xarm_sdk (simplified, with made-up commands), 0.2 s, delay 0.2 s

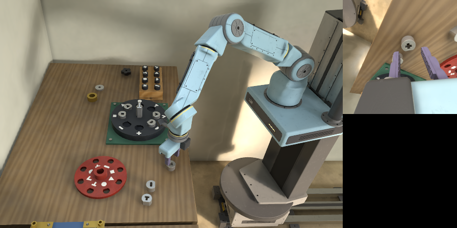R 630 198 59, 0 0 -100, 82 57 0, 42. Camera 926 880 880, -28 -71 -65, -95 30 7
arm.set_servo_cartesian([629.8, 197.9, 59.1, -180.0, 0.0, 125.0])
arm.set_gripper_position(492)

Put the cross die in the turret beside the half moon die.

arm.set_servo_cartesian([630.5, 196.7, 52.1, -180.1, 0.0, 124.7])
